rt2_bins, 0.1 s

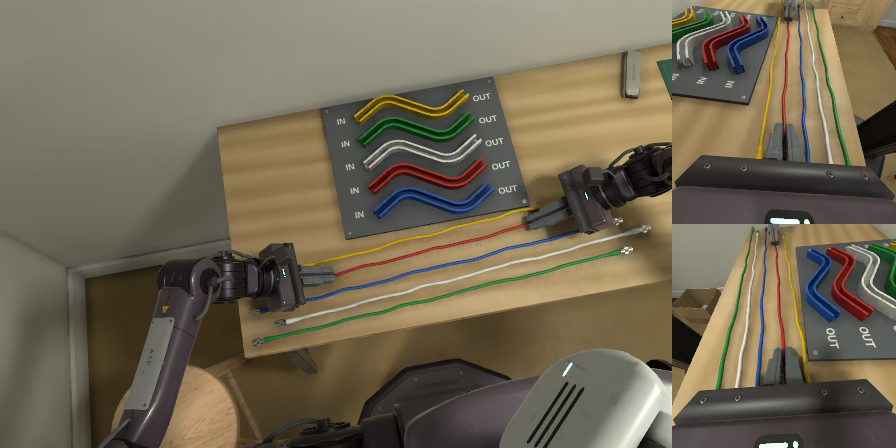R 423 -184 15, -5 77 -63, 100 6 0, 4. L 391 210 15, 5 -77 -63, -100 -6 0, 4. Base. Camera 110 169 1112, 32 1 -95, -16 -98 -6

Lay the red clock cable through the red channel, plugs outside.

0 128 128 135 124 128 130 255 128 128 135 132 128 130 255 128 128 128
